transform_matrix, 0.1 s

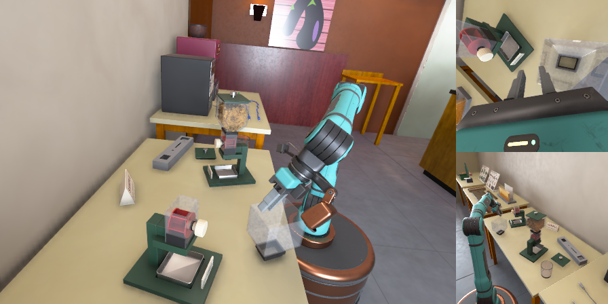R 524 523 211, 48 -9 -88, -72 -61 -33, 28. Camera 706 1036 600, -11 -90 -42, -99 8 9
matrix: 0.506 -0.719 0.476 0.524 -0.787 -0.611 -0.085 0.523 0.352 -0.332 -0.875 0.211; gripper: 0.028

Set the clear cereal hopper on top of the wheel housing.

matrix: 0.429 -0.854 0.295 0.471 -0.858 -0.487 -0.161 0.503 0.281 -0.184 -0.942 0.207
